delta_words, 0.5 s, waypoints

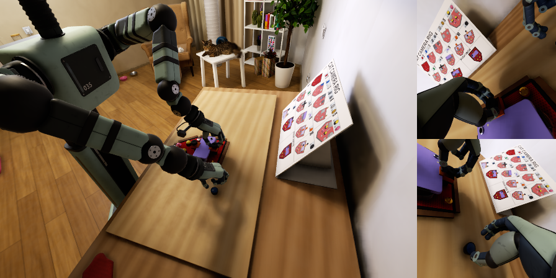R -43 525 375, 0 100 1, 93 0 36, 35, tips 13 16 105, 20 63 105, 5 63 105, -8 34 55. L -38 522 552, 0 100 0, -100 0 4, 16, tips 14 -26 103, 20 -54 105, 5 -55 104, -8 -34 54. Base. Camera 590, -8 66 75, 99 11 0

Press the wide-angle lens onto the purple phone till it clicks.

R right 1 away 1 close 1t500500500i500500500r500500500 L right 1 down 1 away 1 cw 61 tipleft 1 close 15t499484495i499508498m500507498r500500496 B500500500
